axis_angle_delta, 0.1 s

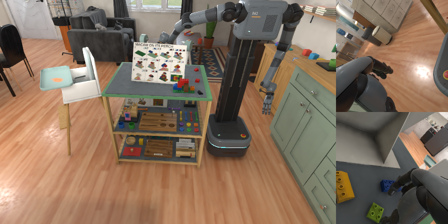R -182 -740 862, 0 1 -100, 63 -77 -1, 28, tips 17 16 124, 26 77 125, 6 44 75, -13 40 66. L 112 260 535, 20 14 -97, -85 52 -9, 96, tips 17 13 122, 29 -106 123, 6 -107 125, -18 -107 121. Base. Camera 1532 -633 1520, -81 1 -59, -1 100 2

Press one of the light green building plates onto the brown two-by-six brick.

right position: 0.1 1.0 0.5; rotation: 0.00 0.00 1.00 0.8; gripper: 2.1; thumb: 0.0 0.5 0.0; index: 0.0 -0.5 0.0; middle: 0.0 0.0 -0.1; ring: 0.0 0.0 -0.1
left position: 0.0 0.0 0.0; index: 0.0 0.0 0.0; middle: 0.0 0.0 0.0
base: 0.0 0.0 0.0
